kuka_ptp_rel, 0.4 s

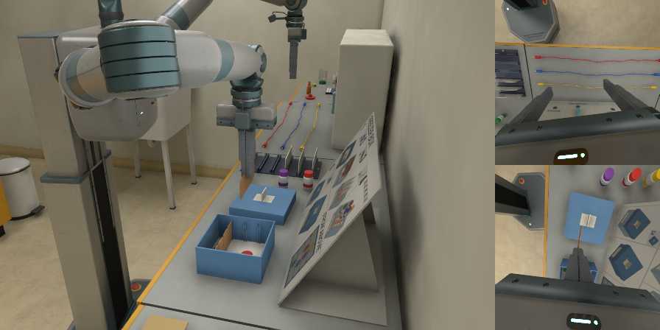R joints 115 55 -111 133 -80 80 -5, 444 -259 139, 0 1 -100, 98 -18 0, 1. L joints -33 128 30 99 120 -77 26, 560 447 242, 0 0 -100, 0 100 0, 128. Torso joints 733. Base. Camera 520 -1123 539, -8 91 -40, 100 8 -1

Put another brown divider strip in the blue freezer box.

R: PTP_REL {A1 1.76, A2 14.19, A3 -2.10, A4 -3.55, A5 -2.40, A6 5.27, A7 -16.39}
R: GRIP(0.0)
L: PTP_REL {A1 -0.13, A2 0.03, A3 0.01, A4 -0.11, A5 0.01, A6 0.04, A7 -0.07}
